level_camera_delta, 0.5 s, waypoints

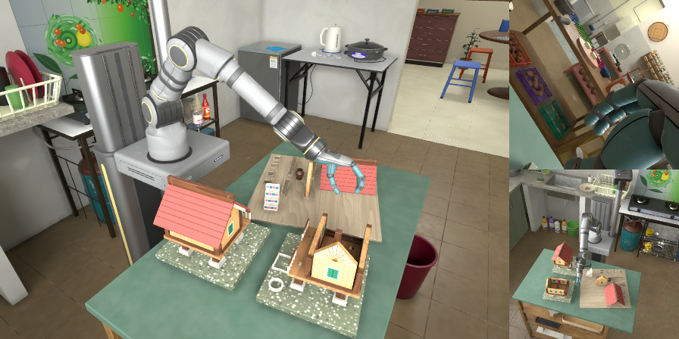R 230 465 663, 25 92 -29, 88 -34 -31, 37, tips 12 14 105, 18 64 106, 4 64 105. Base. Camera 641, 0 52 85, 100 1 0

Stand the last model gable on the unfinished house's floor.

R487506584570478487501t500500500i500501500m500500500 B500500500
